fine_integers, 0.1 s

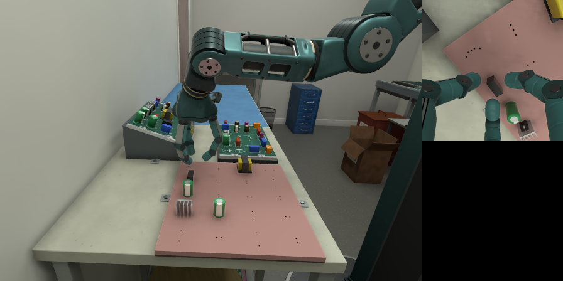R 519 -241 844, -1 0 -100, -4 100 0, 33, tips 0 -25 152, 22 13 152, -21 12 153. Base. Camera 696 234 1100, -38 -83 -40, -91 41 3
51858,-24057,84404,692,-31281,48,3285,0,-2462,15236,2168,1252,15249,-2124,1226,15276,0,0,0

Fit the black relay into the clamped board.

53671,-23044,82394,1243,-31385,9,3375,0,-2392,15240,2166,1304,15259,-2128,1282,15287,1,1,0
